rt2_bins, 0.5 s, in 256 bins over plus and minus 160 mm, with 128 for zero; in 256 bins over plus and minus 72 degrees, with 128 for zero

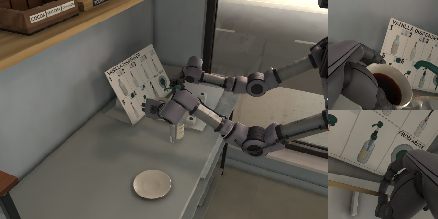R 722 -293 857, 0 0 -100, 85 -52 0, 0, tips 15 37 109, 21 50 109, 5 45 65, -12 42 58, -28 39 53. L 712 56 995, 1 -84 -54, -100 0 -1, 88, tips 15 6 125, 25 -100 126, 5 -95 126, -15 -91 121, -37 -90 109. Base. Camera 389 1059 1694, 24 -79 -57, -96 -29 0

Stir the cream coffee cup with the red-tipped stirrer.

0 137 146 159 118 119 139 254 128 129 128 128 129 128 128 128 128 128 128 128 128 128 128 155 125 128 127 128 139 60 127 128 128 128 128 128 128 128 128 128 128 128 128 128 128 128 128 128
